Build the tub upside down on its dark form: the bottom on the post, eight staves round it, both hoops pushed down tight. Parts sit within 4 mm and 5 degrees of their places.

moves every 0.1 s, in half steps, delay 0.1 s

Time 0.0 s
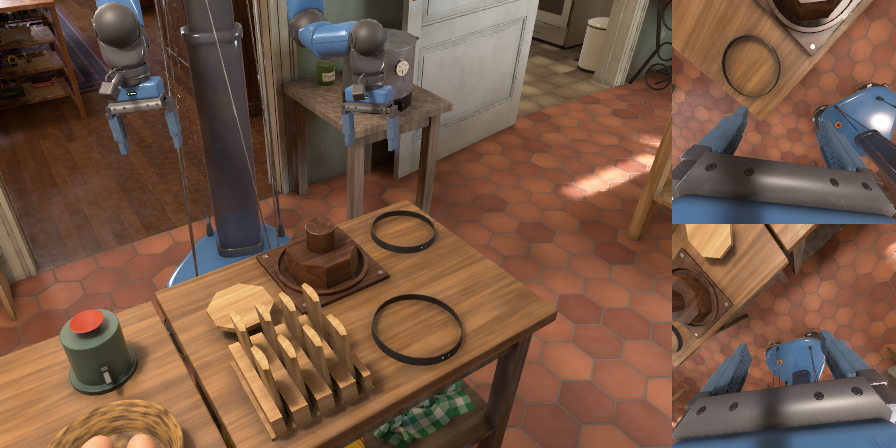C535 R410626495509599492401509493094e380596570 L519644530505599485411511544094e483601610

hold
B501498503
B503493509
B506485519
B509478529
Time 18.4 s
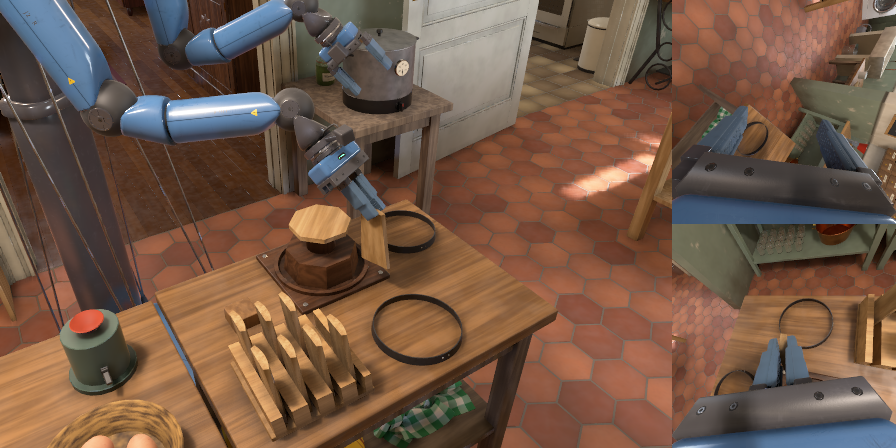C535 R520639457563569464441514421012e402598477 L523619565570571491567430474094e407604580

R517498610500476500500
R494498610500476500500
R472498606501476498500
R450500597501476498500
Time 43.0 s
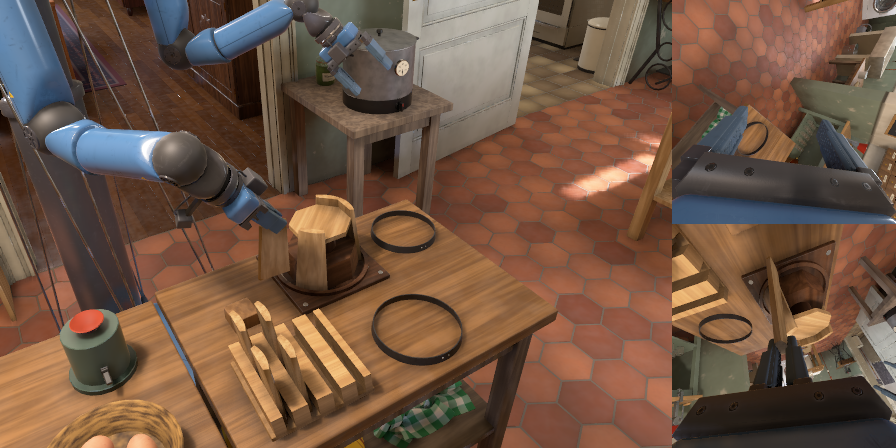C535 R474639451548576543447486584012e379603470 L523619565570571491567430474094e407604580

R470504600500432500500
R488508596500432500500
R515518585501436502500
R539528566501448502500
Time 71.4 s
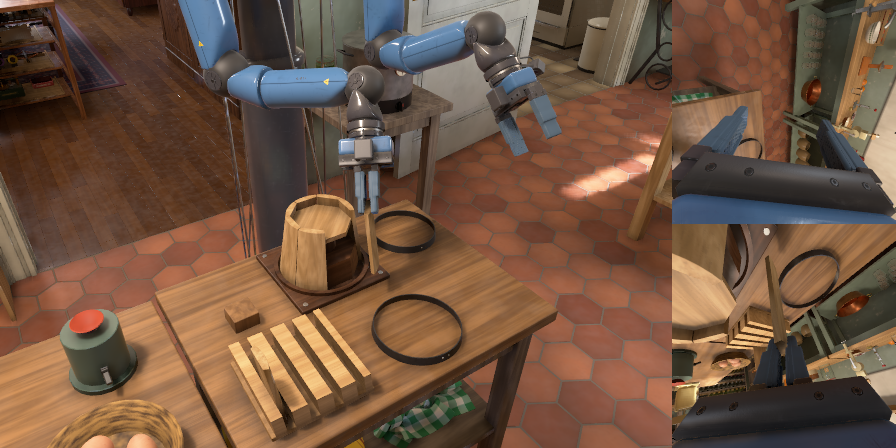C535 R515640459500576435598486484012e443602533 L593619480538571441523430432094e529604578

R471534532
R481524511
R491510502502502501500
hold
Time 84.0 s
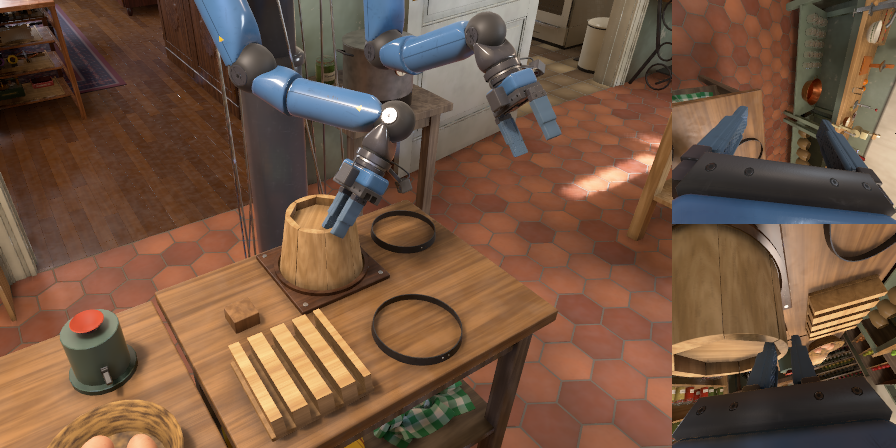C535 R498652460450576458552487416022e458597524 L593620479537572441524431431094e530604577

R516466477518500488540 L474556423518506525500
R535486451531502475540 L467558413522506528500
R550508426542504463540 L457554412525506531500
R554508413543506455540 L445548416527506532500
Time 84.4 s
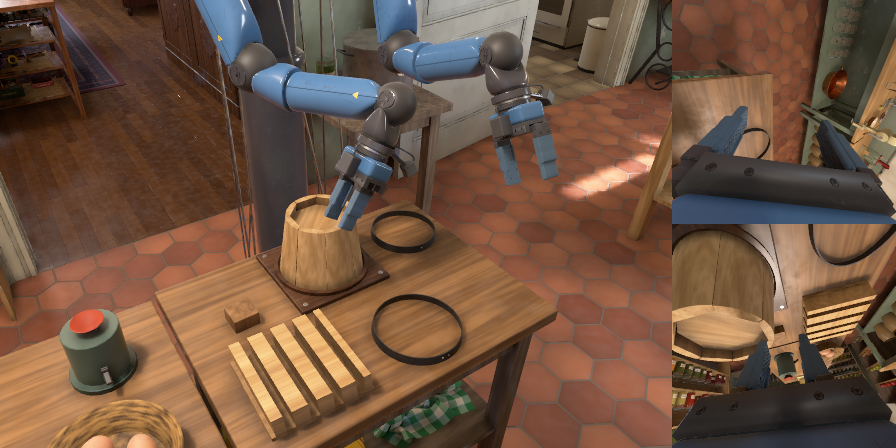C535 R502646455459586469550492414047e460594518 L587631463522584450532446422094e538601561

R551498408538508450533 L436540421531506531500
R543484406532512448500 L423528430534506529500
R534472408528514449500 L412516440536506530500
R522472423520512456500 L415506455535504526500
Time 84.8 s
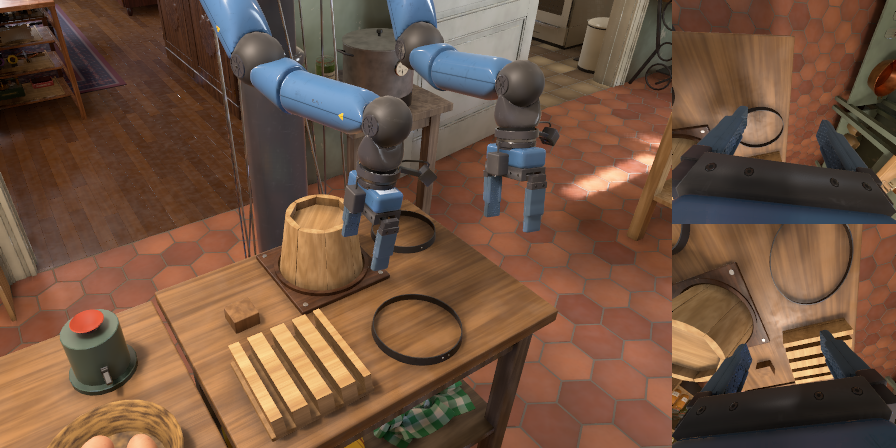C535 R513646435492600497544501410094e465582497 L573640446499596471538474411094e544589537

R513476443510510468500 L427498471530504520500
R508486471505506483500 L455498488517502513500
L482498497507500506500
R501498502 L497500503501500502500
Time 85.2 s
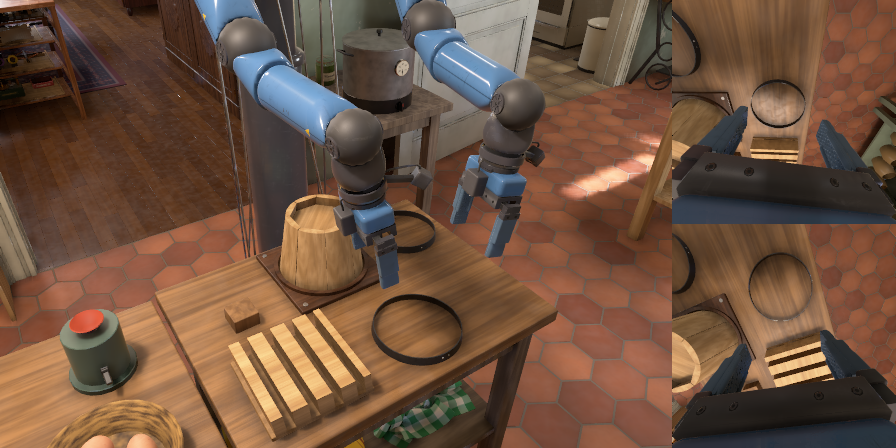C535 R516641422516598507537501407094e463573484 L558641438484598492537499407094e545575519

hold
hold
hold
hold
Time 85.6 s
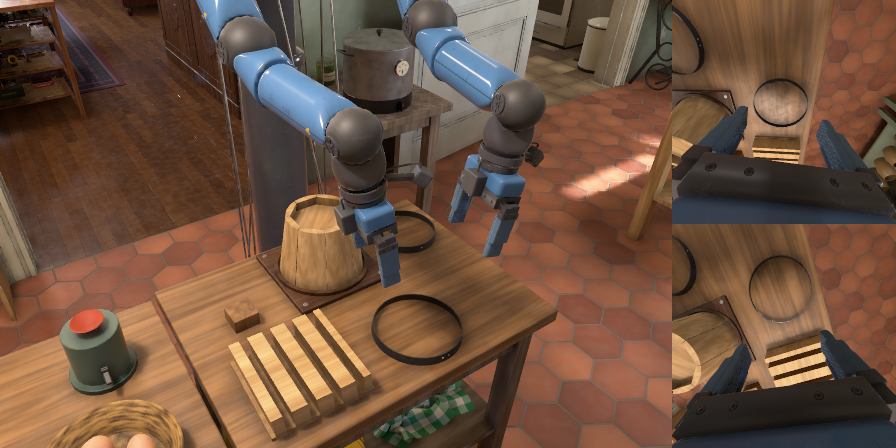C535 R516640422517598507537500407094e463574484 L558641439483598493538500407094e545574519

hold
L498498499
hold
hold
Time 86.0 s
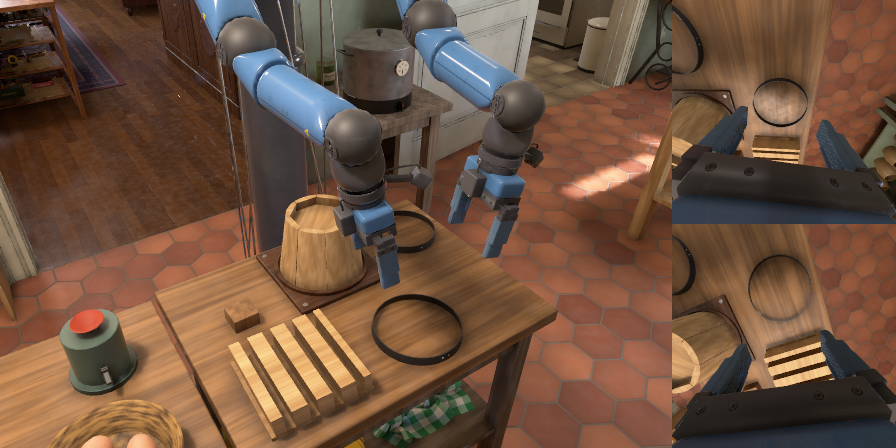C535 R516641422517598507537500407094e463574484 L557641438483598493538500407094e545574519

hold
hold
hold
R500506500e500508500 L499506502e501506498
R499518502e500520500 L499518502e501518498
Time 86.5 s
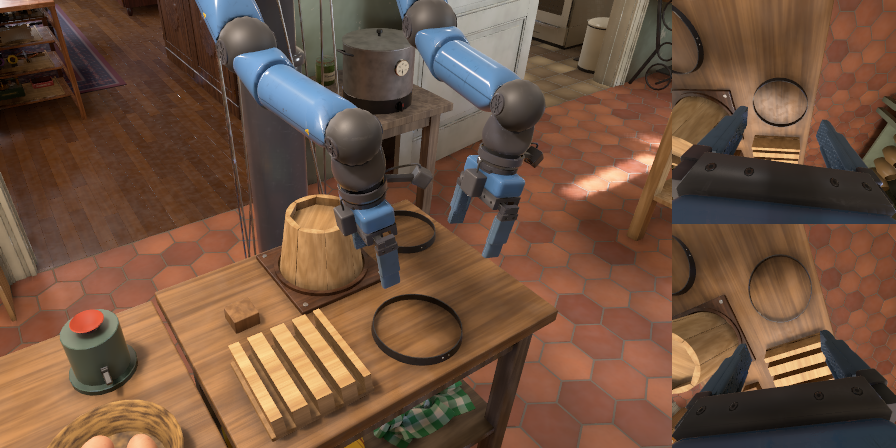C535 R516641422517598507537500407094e463574484 L557641438483598493538500407094e545574519

R499532502e500532500 L500532500e501532498
R500542500e500538500 L500542500e501538498
R501550498e501538498 L500552500e501538498
R500546500e501538498 L500548500e501538498
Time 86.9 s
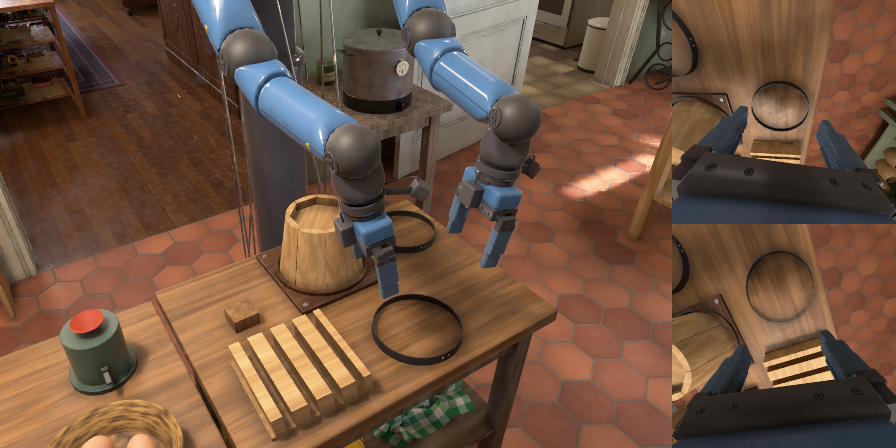C535 R516647422517598507537500407094e463580484 L557647438483598493537500407094e545580519

R500540500e500540500 L500538500e501538498
R499538502e500540500 L500536500e501538498
R499536502e500540500 L499536502e500538500
R500536500e500538500 L499536502e500538500
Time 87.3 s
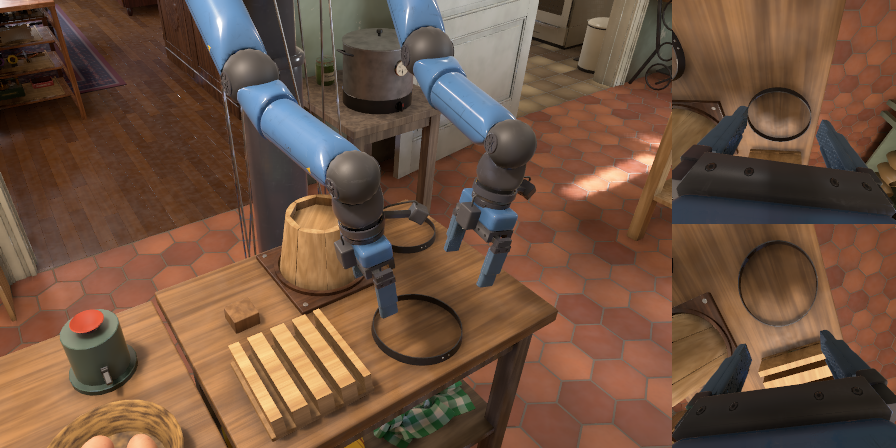C535 R516657422517598507537500407094e463588484 L557657438483598493537500407094e545589518

R500536500e500538500 L500534500e500538500
R500536500e500540500 L500536500e501538498
R500536500e500540500 L500536500e501538498
R500536500e500540500 L500538500e501538498
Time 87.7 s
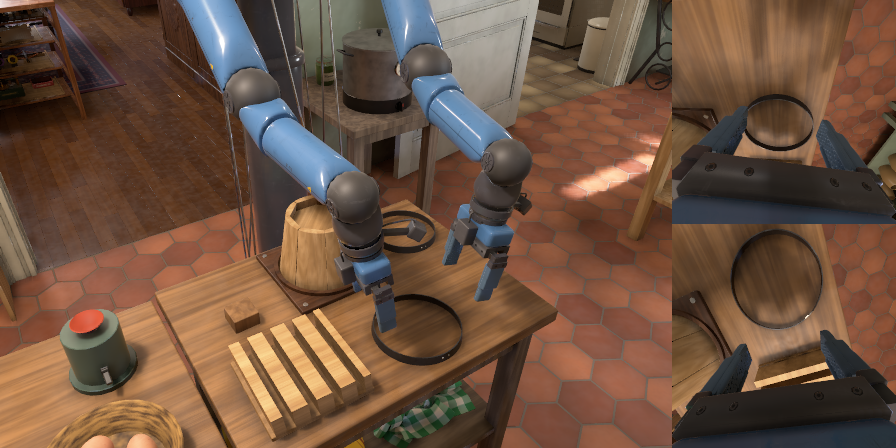C535 R516665422517598507537500407094e463596484 L557665438483598493537500407094e545597519

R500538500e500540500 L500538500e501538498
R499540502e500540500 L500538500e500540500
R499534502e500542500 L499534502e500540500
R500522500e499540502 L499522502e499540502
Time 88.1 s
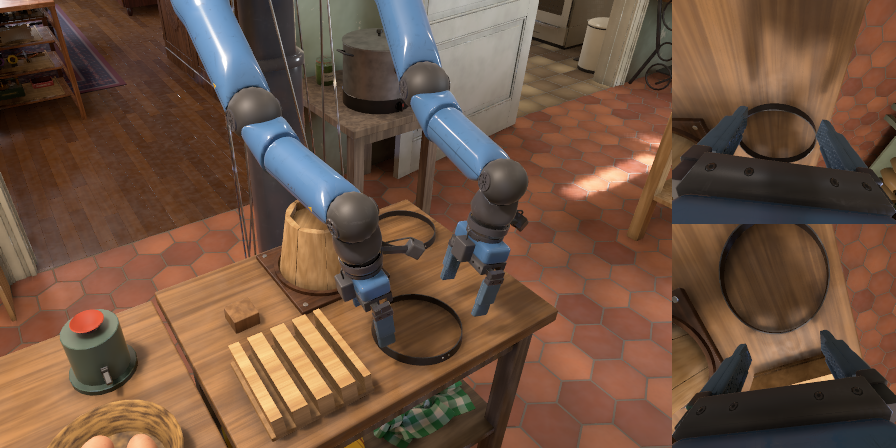C535 R516674422517598507537500407094e463605484 L557674438483598493537500407094e545606518

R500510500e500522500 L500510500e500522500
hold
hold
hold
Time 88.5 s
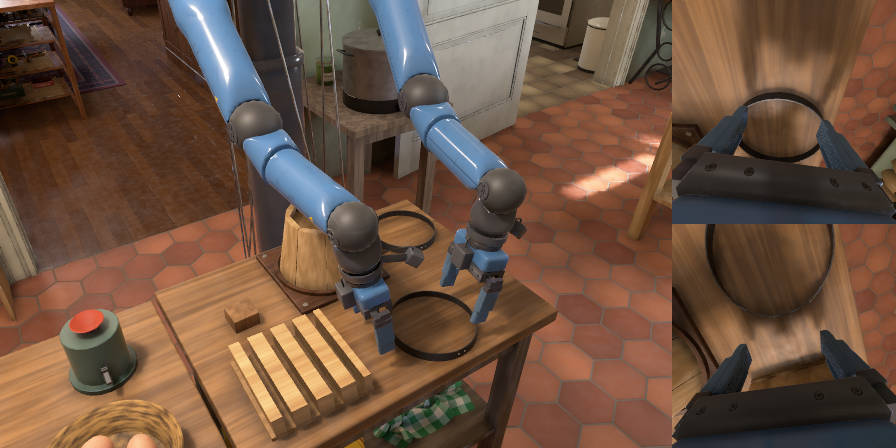C535 R516677422517598507537500407094e463610484 L557677438483598493538500407094e545611519

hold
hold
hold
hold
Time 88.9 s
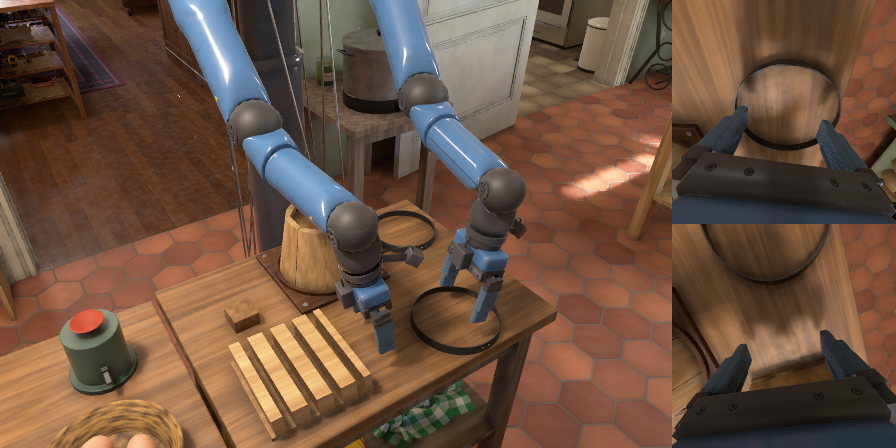C535 R516677422517598507537500407094e463610484 L557677438483598493538500407094e545611519

R515486506 L514486504500502500500
R532472512500502500500 L533472507500504500500
R557456521500506500500 L559456511500506500500
R575450530500510500500 L578448518500508500500
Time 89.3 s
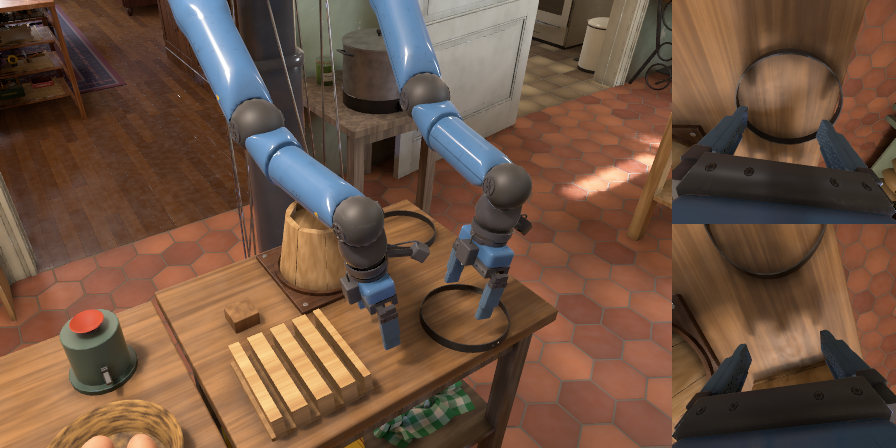C535 R520674423517598507537500407094e465609485 L561674439483598493536500407094e546610519

R582452534500510500500 L583452522500510500500
R572464533500508500500 L575464521502508501500
R546478522 L548478514
R518490511 L521490507501502498500
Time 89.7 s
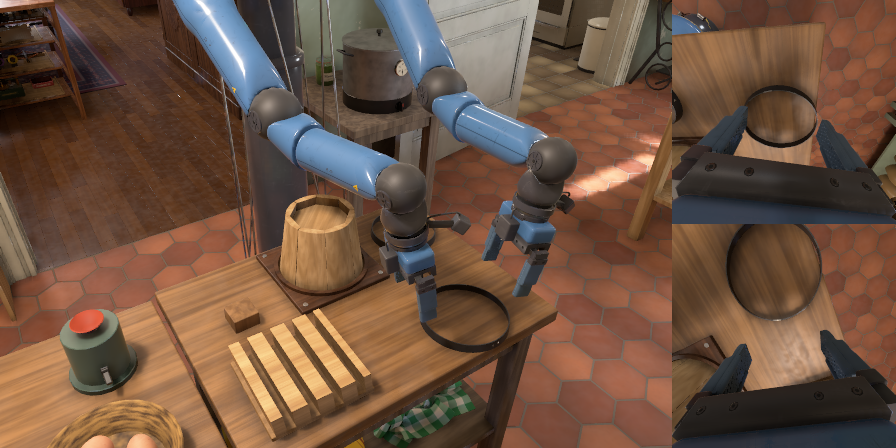C535 R536665429517598505530500405094e474605487 L578665443482598495530500405094e555607519

R503496503
hold
L500500500
hold
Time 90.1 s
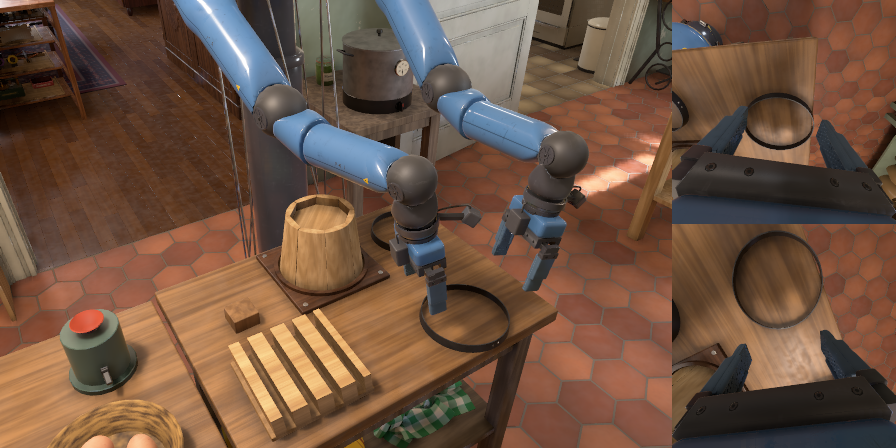C535 R538663431517598506530500405094e475604487 L580663444483598495529500404094e556606519

hold
hold
hold
hold
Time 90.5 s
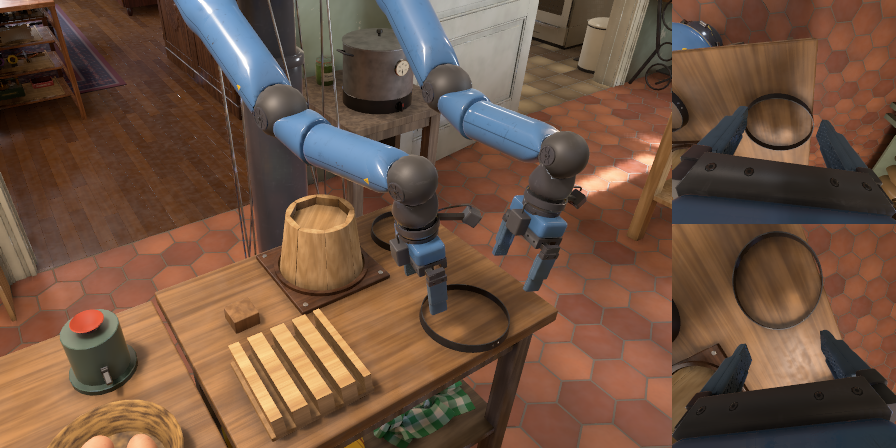C535 R539663431517598506530500405094e475604487 L581663444483598495529500404094e556606519

L499498502
hold
hold
hold
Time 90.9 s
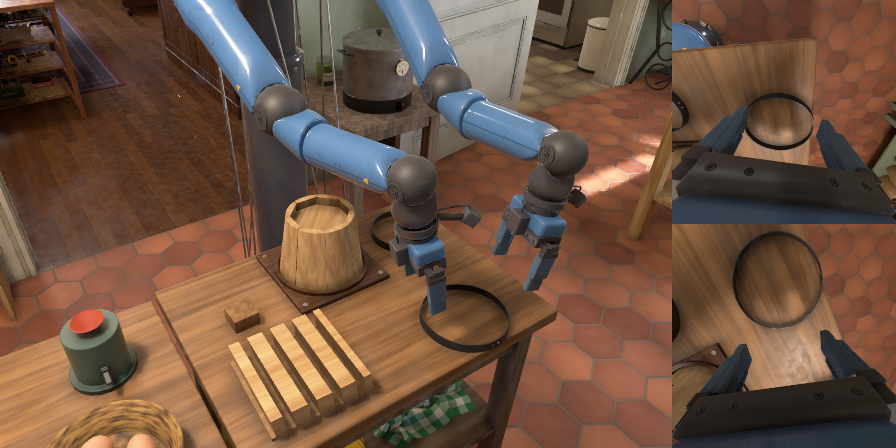C535 R539663431517598506530500405094e475604487 L581663444483598495529500404094e556606519

R500504500 L500506500
R500518500e499520502 L500518500e501516498
R500534500e498540501 L500534500e500536500
R500546500e498548501 L500546500e500546500
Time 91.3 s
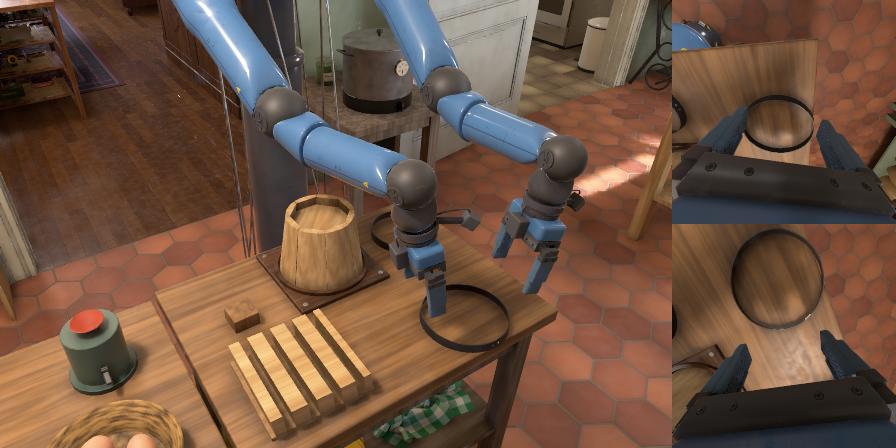C535 R538666431517598505530500405094e475605487 L581666444483598495529500404094e556607519

R501546498e500544500 L500546500e500542500
R500542500e500542500 L500542500e500540500
R500530500e499540502 L500530500e500538500
hold
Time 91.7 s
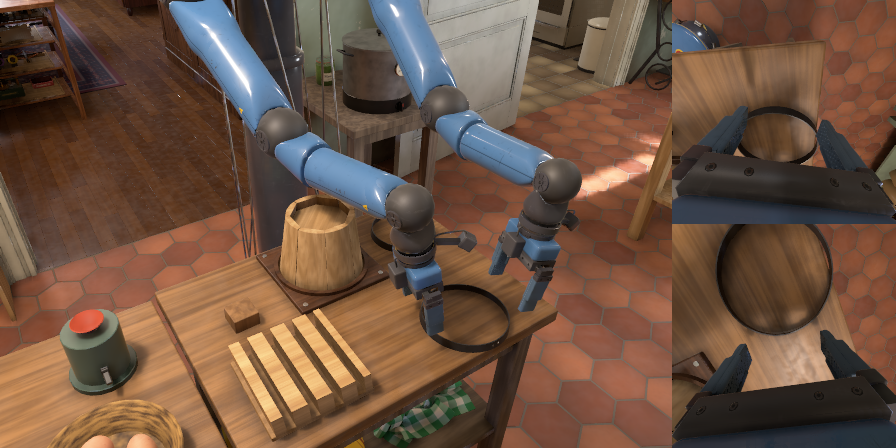C535 R539676431517598506530500405094e475615487 L581676444483598495529500404094e556617519

hold
hold
hold
hold
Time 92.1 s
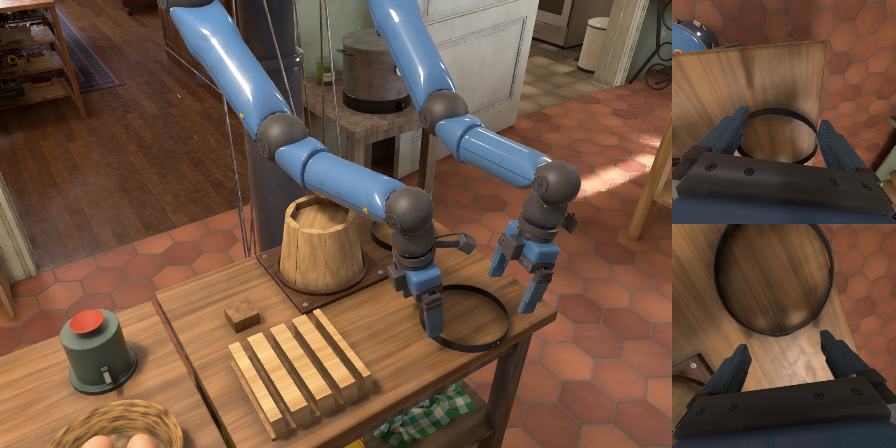C535 R539677431517598505530500405094e475618487 L581677444483598495529500404094e556620519

R499510502500502500500 L498510499
R501518502 L498520501
R503530503 L496530501
R506534502 L494536498
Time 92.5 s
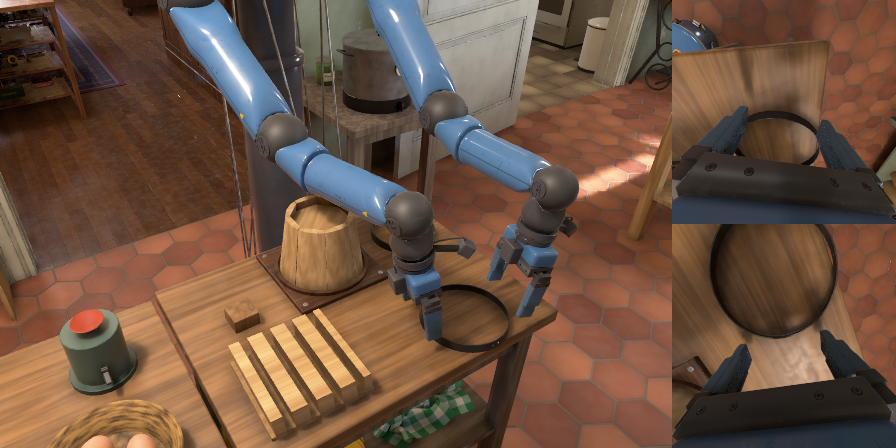C535 R539680431517598505529500404094e475618487 L580680444483598495529500404094e556620519

R508530502 L490532497499502502500
R512520503 L488520497
R511510505 L489508495
R511498505 L488500497500500500500
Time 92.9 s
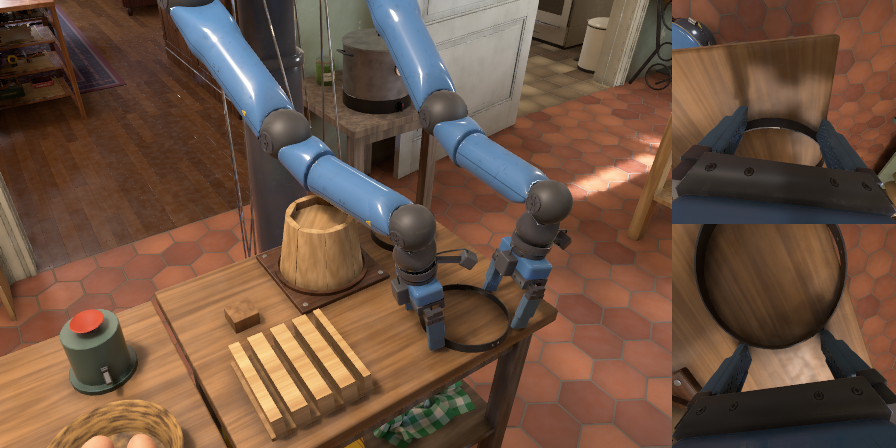C535 R540685431517598505529500404094e477615487 L579685443482598495529500404094e556620518

R511488505 L486490496
R511478505 L486478496
R511476507 L486476496
R511480507 L488482499
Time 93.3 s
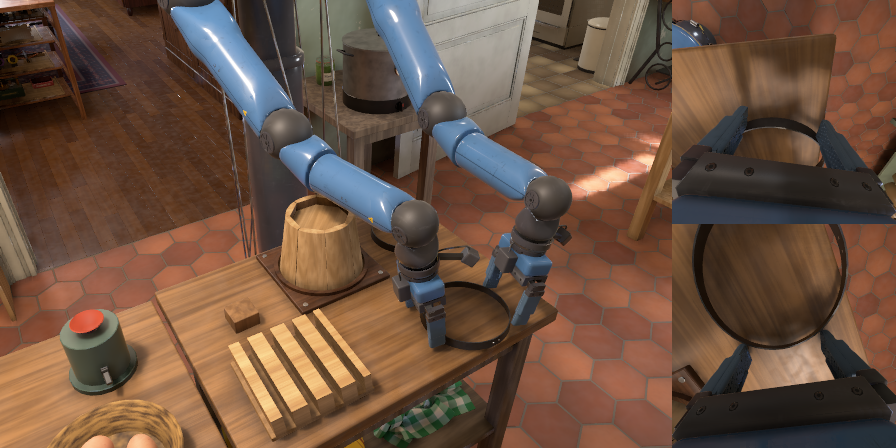C535 R540683431516599505529500404094e477615487 L579683443484599495529500404094e555620519

R511486507
hold
hold
hold
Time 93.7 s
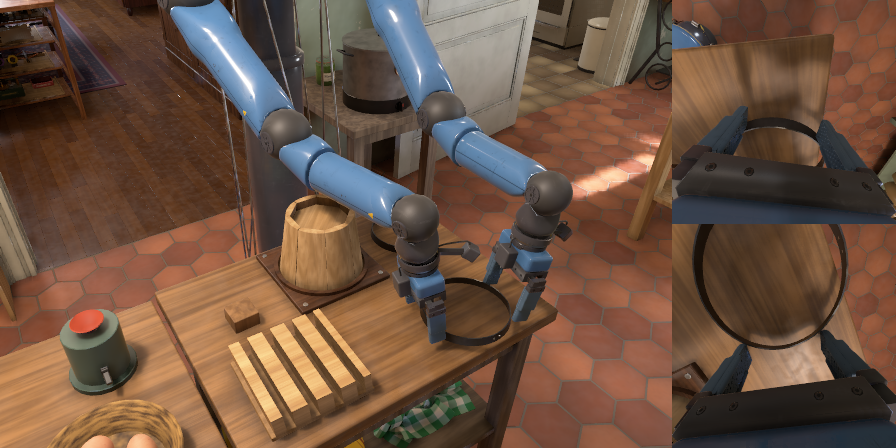C535 R540681432516599505529500404094e477616487 L579681443484599495529500404094e555620519

hold
R511494505 L486496496
R511488505e502494501 L486490496e498494499
R511478505e502482501 L488482497e498482499
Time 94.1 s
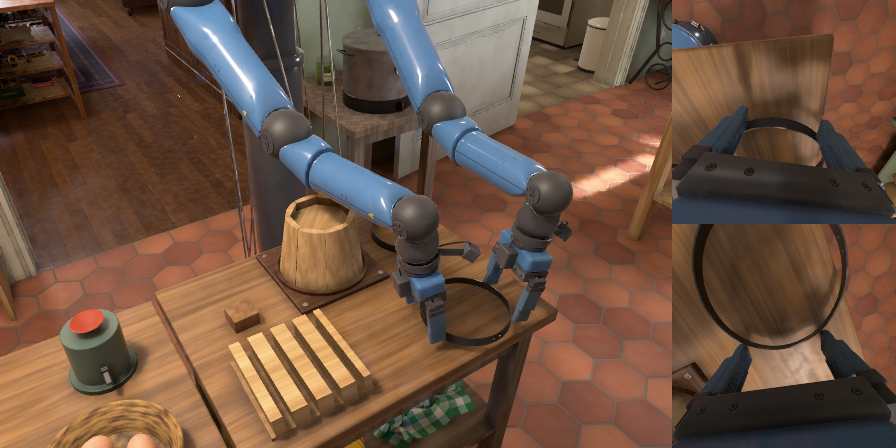C535 R540681431515599505529500404094e477616487 L579681443484599495529500404094e555620519

R511466505e501470502 L488470497e498470499
R511456505e499462502 L488458497e498462499
R511446505e499462502 L486448496e498460499
R511446505e499462502 L486450496e498462499
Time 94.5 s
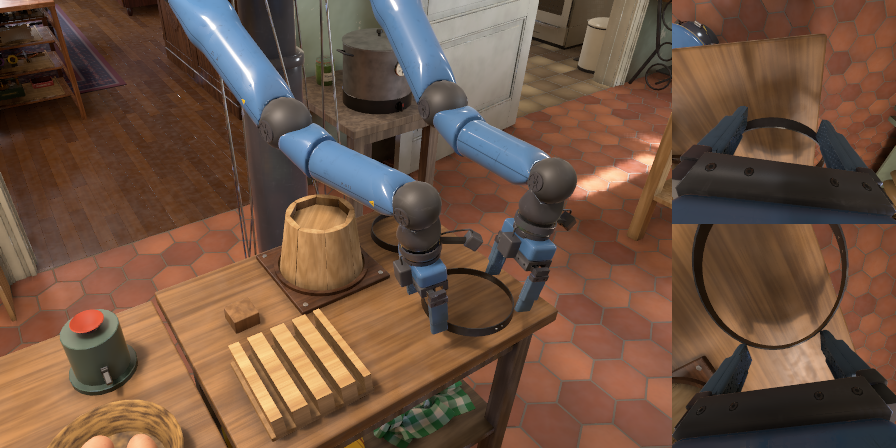C535 R540674431516599505529500404094e477610487 L579673443484599495529500404094e555615519

R511452505e499464502 L486456496e498462499
R511458505e499462502 L488462497e498462499
R511458505e499462502 L488462497e498460499
R511456505e499462502 L488460497e498460499
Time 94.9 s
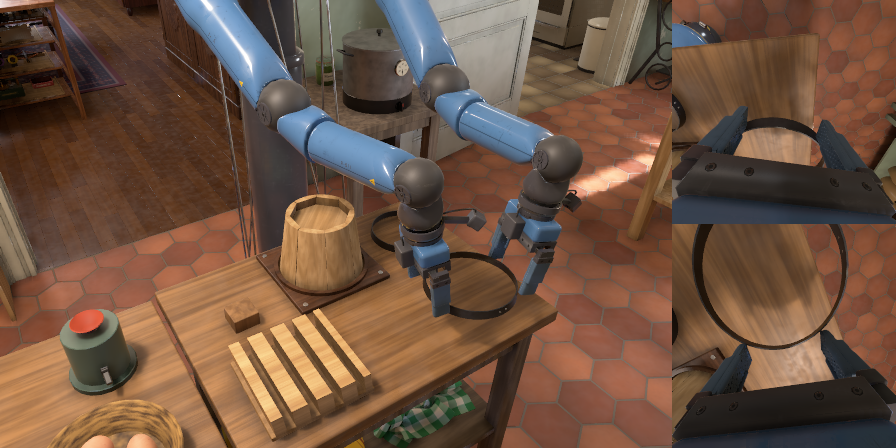C535 R540664431515599505529500404094e477602487 L579664443484599495529500404094e555606519

R511458505e501462502 L486460496e498462499
R511458505e501462502 L486460496e498462499
R511458505e499462502 L488462497e498462499
R511458505e499462502 L488462497e498462499
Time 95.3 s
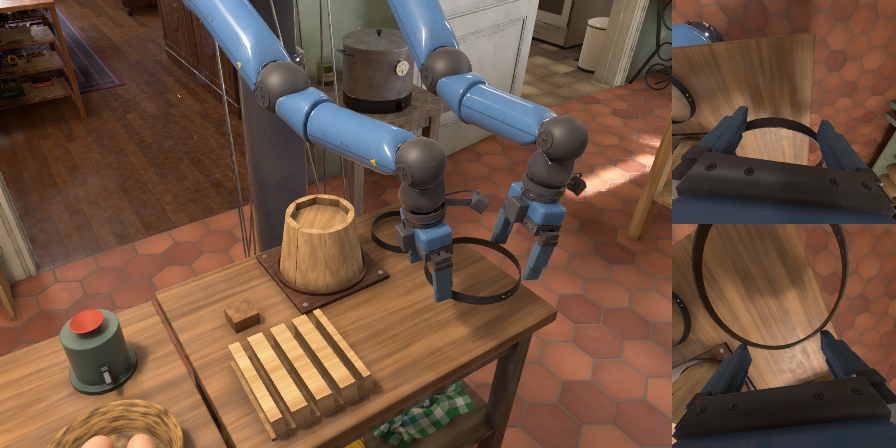C535 R540656431515599505529500404094e477593487 L579655443484599495529500404094e555597519

R511458505e499462502 L488462497e498462499
R511456505e499462502 L488460497e498462499
R511456505e501462502 L488460497e498462499
R511458505e501462502 L486462496e498462499
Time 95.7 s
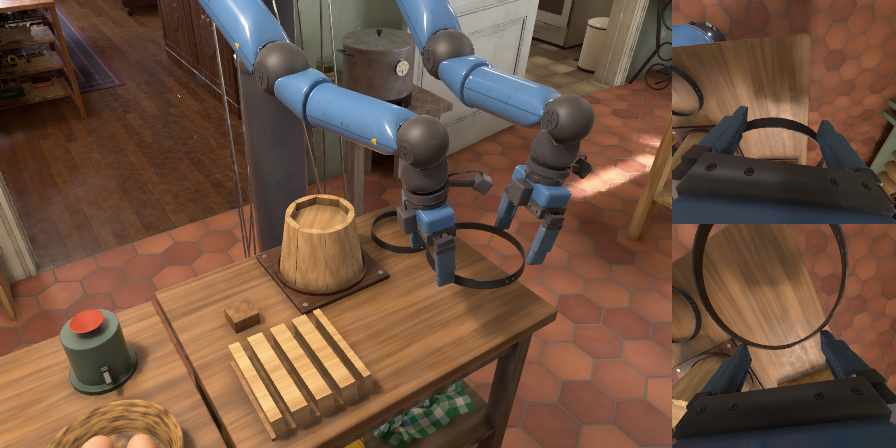C535 R540647431516599505529500404094e477585487 L579647443484599495529500404094e555589519

R511460505e499462502 L486462496e498462499
R511464505e501462502 L488468497e498462499
R511474505e502464501 L488478497e498466499
Re502480501 Le498482499
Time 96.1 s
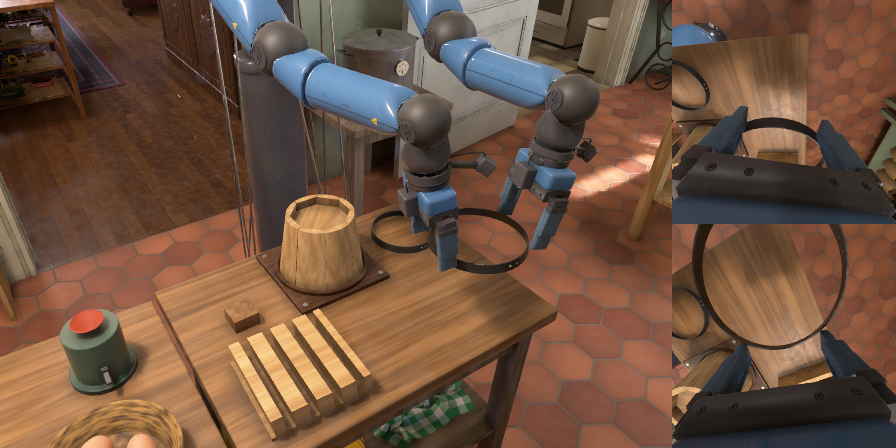C535 R540640431516599505529500404094e477576487 L579640443484599495529500404094e555580519

hold
hold
hold
R511494505
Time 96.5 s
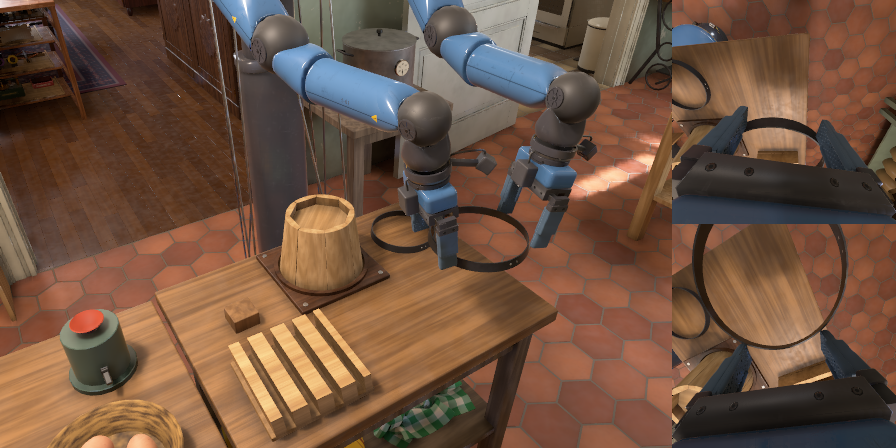C535 R540640431515599505529500404094e477573487 L579639443484599495529500404094e555578519

hold
R506494508 L484496500
R501494513501502496500 L477496502
R489496518 L467498506499502504500
R481496524502504494500 L458500510499504504500
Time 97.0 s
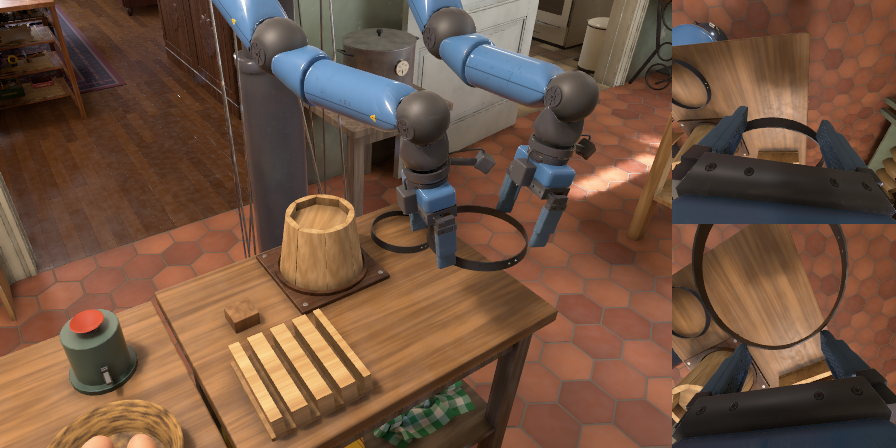C535 R539639432515599505528500404094e476575488 L578639444484599495529500404094e555579519

R474496528502504494500 L451498514499504504500
R467496531501504496500 L446498517499506504500
R462496536501506496500 L441498520499506504500
R459496537501506496500 L436500523498506506500
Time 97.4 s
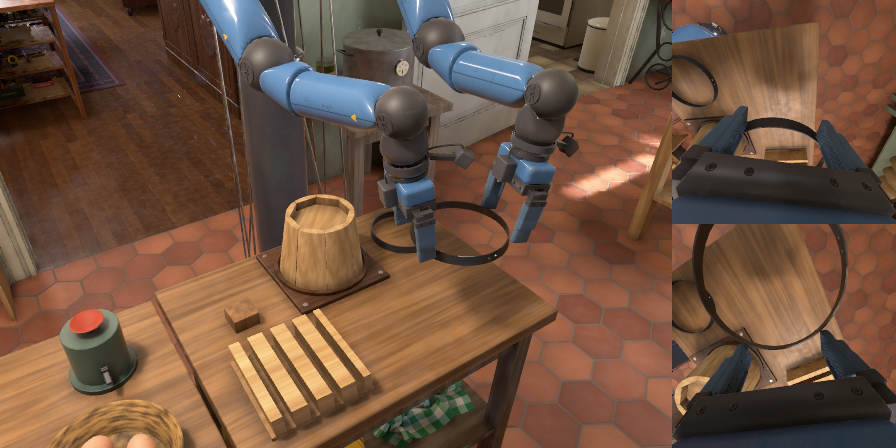C535 R532639437516599504525500403094e469586494 L571639447484599496525500403094e550585523

R455496540501506496500 L432500524498506506500
R450496541501508496500 L429500525499508504500
R445500546501508496500 L423502528499508504500
R440502549501508496500 L418504530499508504500
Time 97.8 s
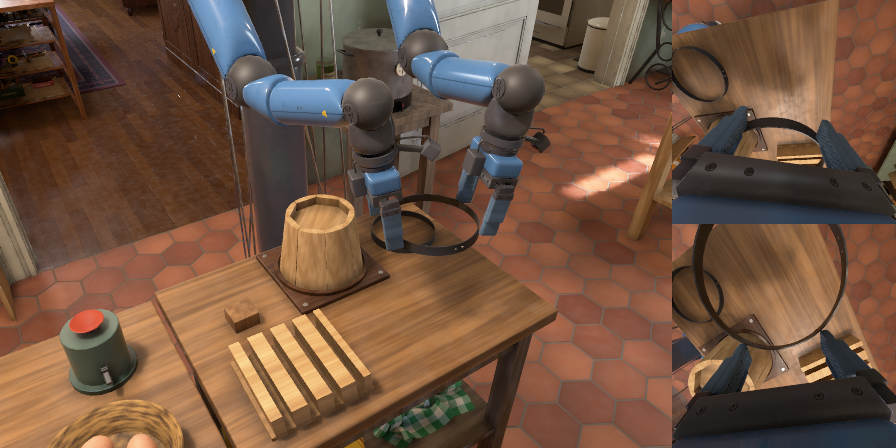C535 R520639444516599503520500402094e460596502 L559639453484599497520500402094e544593530

R435506551502510494500 L413506533498510506500
R432508555502510494500 L409508534500510506500
R430508554501510496500 L408510536500510506500
R430508554501510496500 L406510538498510506500
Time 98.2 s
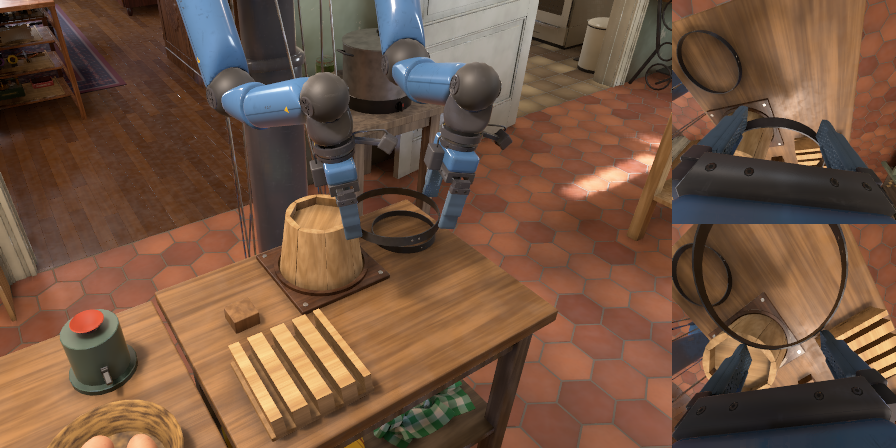C535 R504641455517599502513500401094e447606514 L544641460484599498513500401094e536599537

R430508554501510496500 L406512538499510504500
R430508554501510496500 L406512538501510504500
R431508552502510494500 L408510536500510506500
R436508549500508494500 L410510535498508506500
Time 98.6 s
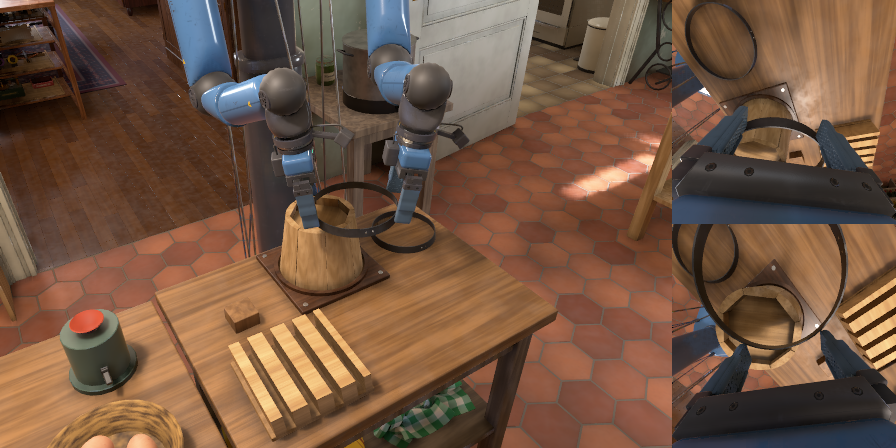C535 R486644466516599501505500400094e435611528 L527643468484599499505500400094e529604546

R450506541499506496500 L427508529498506506500
R470504529501504496500 L443504520500504506500
R490500516501502496500 L465502509500502506500
R505498505 L479502503
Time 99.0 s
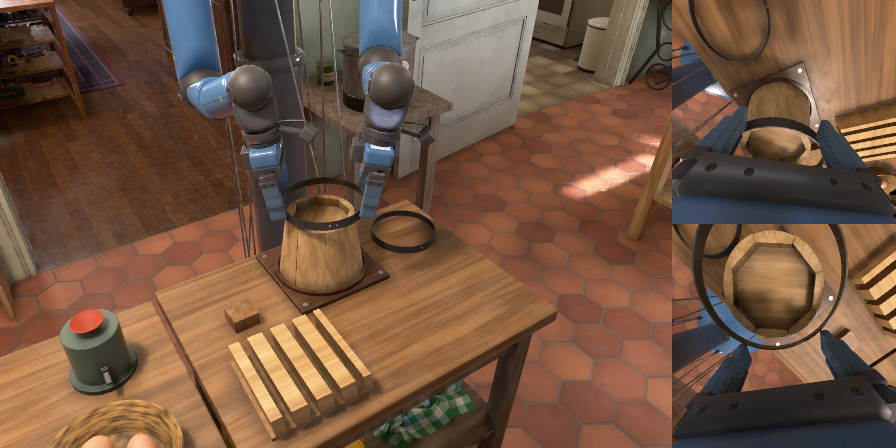C535 R473646475516599500500500400094e427613541 L513645475484599500500500400094e525607552

hold
hold
hold
hold
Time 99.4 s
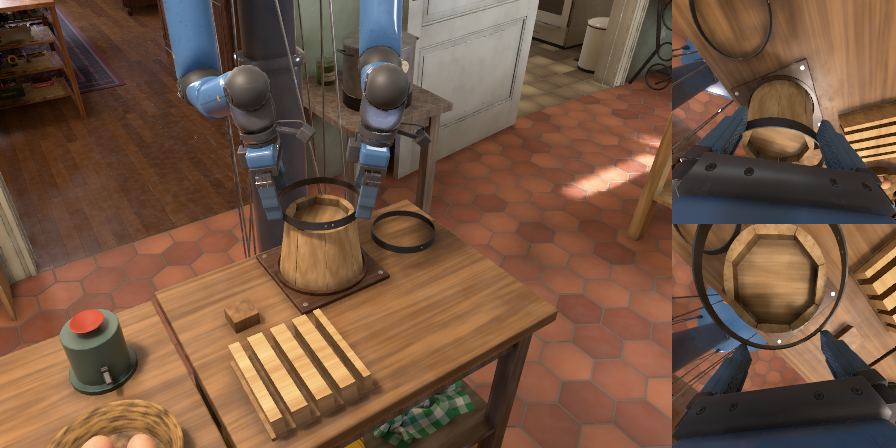C535 R472646475516599500499500400094e426613542 L513646475484599501499501400094e524607552

R510504501 L486506498
R513516499 L486518498
R513536499 L486538496
R513554499 L486556496
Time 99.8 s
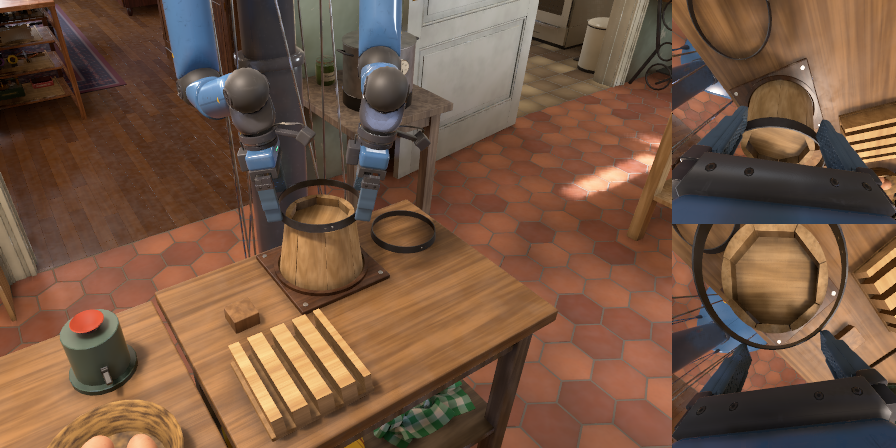C535 R472648475516599500499500400094e426613542 L512647475484599501499501400094e524607552

R511570499 L486572498
R510578501 L486578498
R512572501 L485574500
R512560501 L485562500
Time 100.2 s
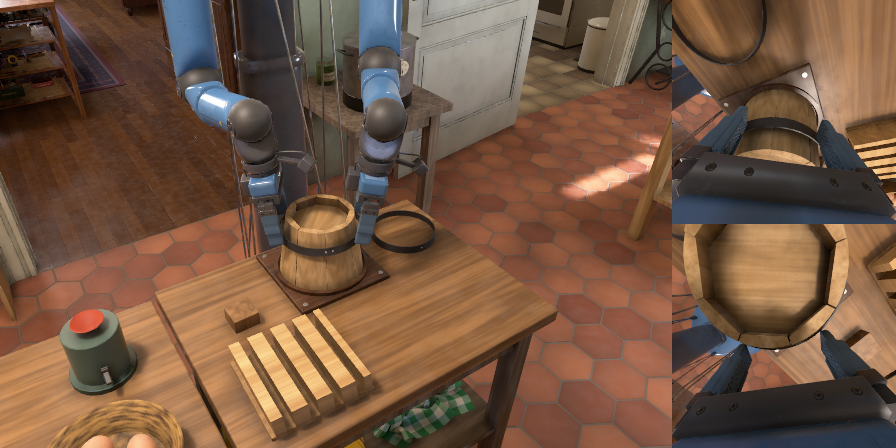C535 R472663475516599500499500400094e425612544 L512662474484599501499501400094e525608554

R512542501 L486546498
R512528501 L486530498
R513516499 L486516498
R513510499 L486510498
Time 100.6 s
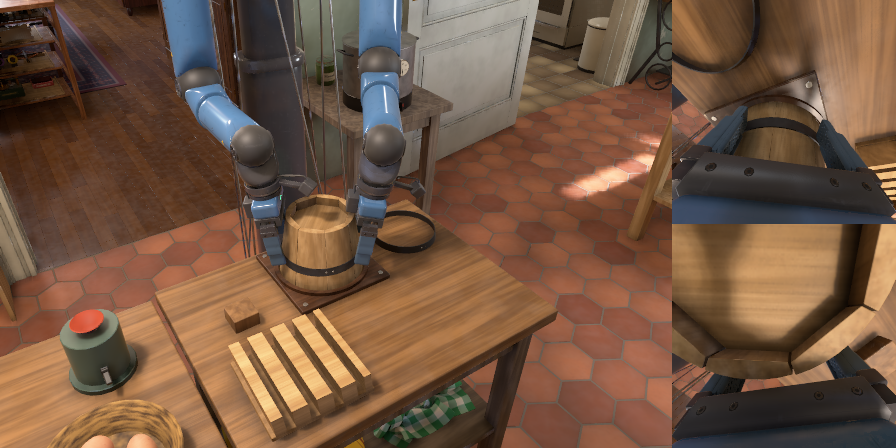C535 R472673475516599500499500400094e424612545 L512673474484599501499501400094e525608554

R512506501 L486508498
R512508501 L486510498
hold
hold
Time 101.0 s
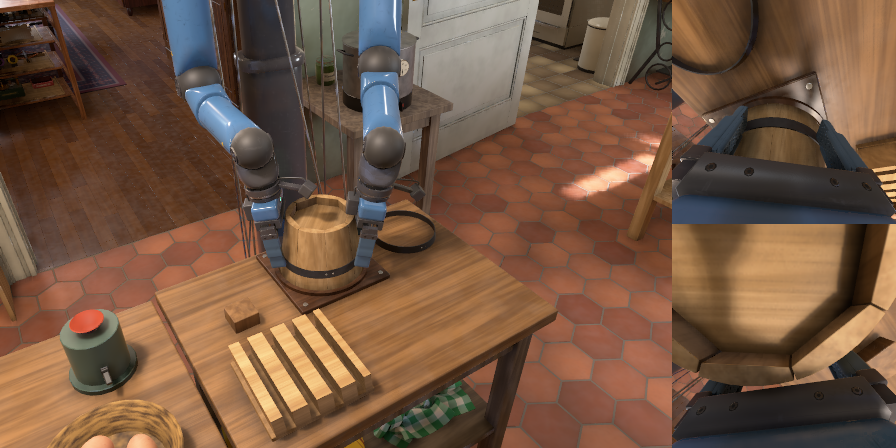C535 R472674475516599499499499400094e424612545 L512674474484599500499500400094e525607553

hold
R510506501 L490506499
R506504500 L492504500
R500498500 L498498499
R494488500 L504488499
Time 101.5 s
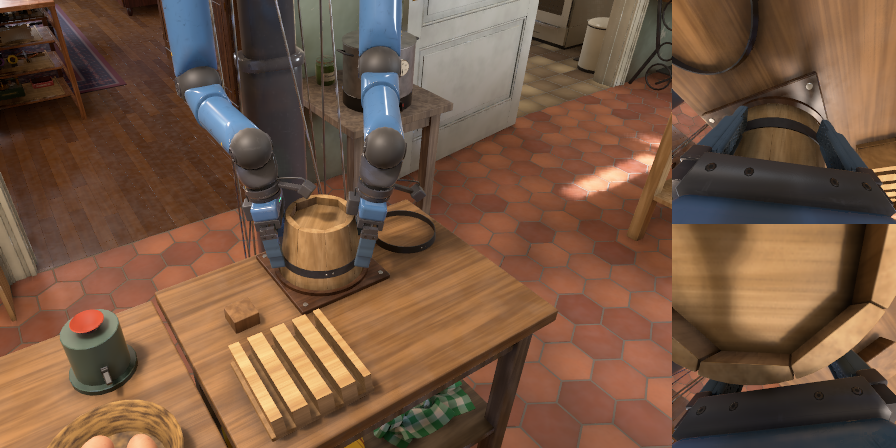C535 R472674475517598499499500400094e424612545 L512674474483599500499500400094e525608553

R491462502 L508462500
R489436503 L510436503
R491414504 L509414504
R495402503 L509404504
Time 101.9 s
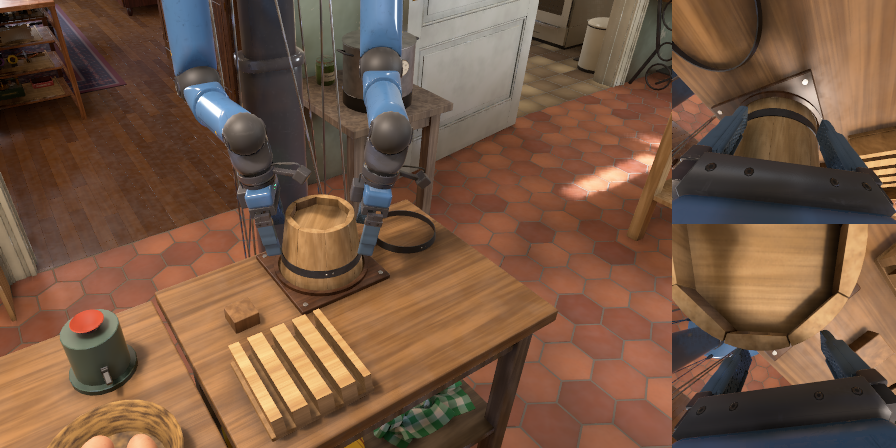C535 R470664475518598500500500400094e424612546 L514664474482598500500500400094e525608554

R508408502500498500500 L515412506500498500500
R524424502502492501500 L526434511500494500500
R555454504501482502500 L547478525502486501500
R584482511501474504500 L567520538502480499500
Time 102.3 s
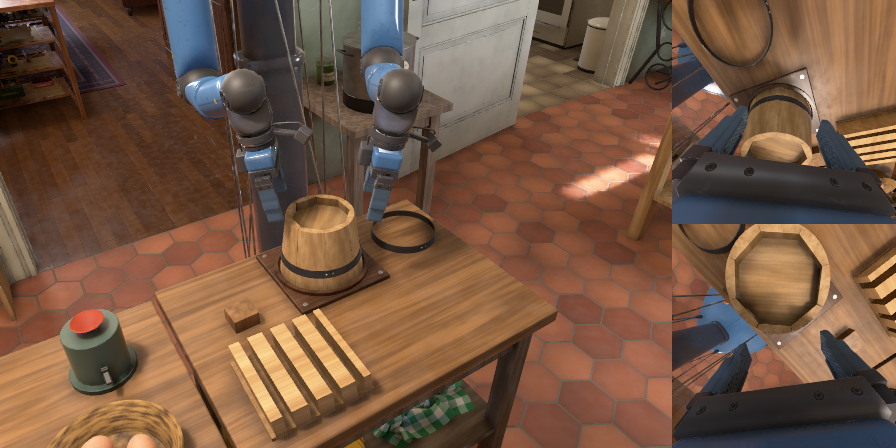C535 R473646475518598501504500400094e425613543 L519647476482598499504499400094e526608554

R602500520499470504500 L578544551501476498500
R606506529499468502500 L578552559501474498500
R604510537499468502500 L572554564501474496500
R600510544499470502500 L567556569501474496500
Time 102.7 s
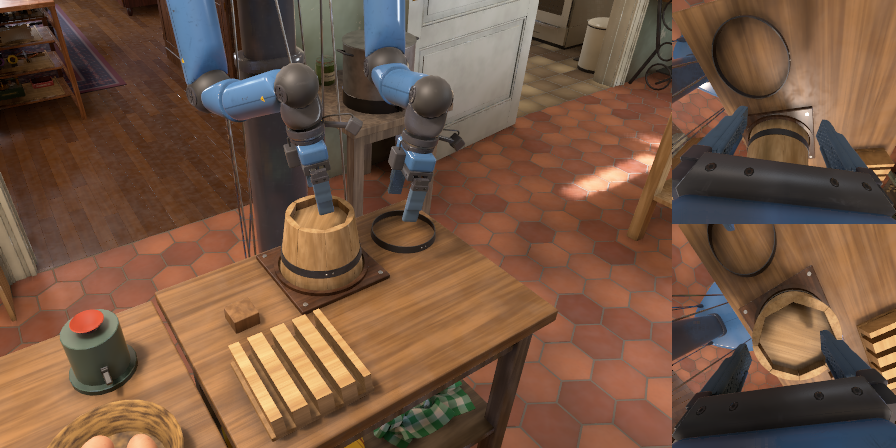C535 R495646480514599504527500404094e433612534 L535657488483598496522500402094e529611566

R596512552499470502500 L561556574501472496500
R591516555499472502500 L557556577501472496500
R576528551498476501500 L550554579502474494500
R555542541498482499500 L542552579502476494500
